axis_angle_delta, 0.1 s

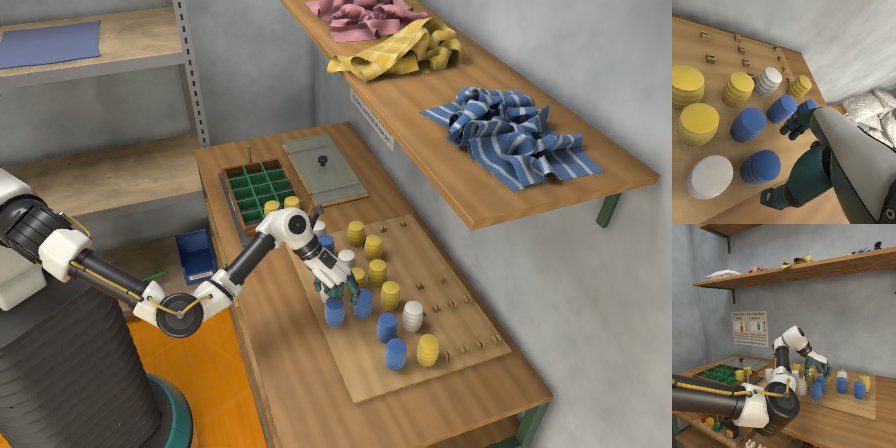R 428 -656 114, 0 0 -100, 18 -98 0, 77, tips 15 1 125, 24 92 126, 6 93 125, -10 40 66, -21 39 60. Base. Camera -306 -1186 1116, 62 44 -65, 59 -81 0

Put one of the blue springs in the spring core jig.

position: 0.0 -0.1 -1.1; gripper: 7.2; thumb: 0.0 0.4 0.0; index: 0.0 -0.4 0.0; middle: 0.0 -0.5 0.0; ring: 0.0 0.0 0.0; little: 0.0 0.0 0.0
base: 0.0 0.0 0.0
